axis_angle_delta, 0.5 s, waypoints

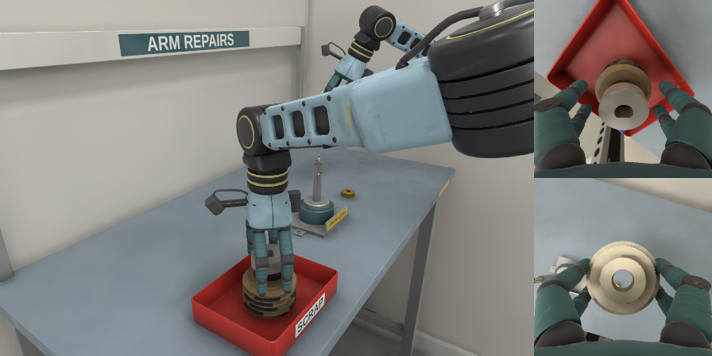R 570 -94 241, 44 12 -89, 27 -96 0, 75, tips 19 -45 131, 19 46 131, -19 45 131, -19 -45 131. L 425 402 84, 0 0 -100, 70 -71 0, 89, tips 18 53 131, 19 -52 131, -19 -53 132, -19 52 131. Base. Camera 129 825 438, 53 -76 -37, -82 -57 -1

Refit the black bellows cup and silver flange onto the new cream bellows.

right position: -6.6 18.2 -1.8; rotation: 0.03 -0.06 1.00 20.8; gripper: 6.1; thumb: 0.0 0.8 0.0; index: 0.0 -1.4 0.0; middle: 0.0 -1.4 0.0; ring: 0.0 1.4 0.0
left position: 0.0 0.0 0.0; rotation: 0.85 0.02 -0.52 0.1; gripper: 8.8; thumb: 0.0 0.0 0.0; index: 0.0 0.0 0.0; middle: 0.0 0.0 0.0; ring: 0.0 0.0 0.0
base: 0.0 0.0 0.0
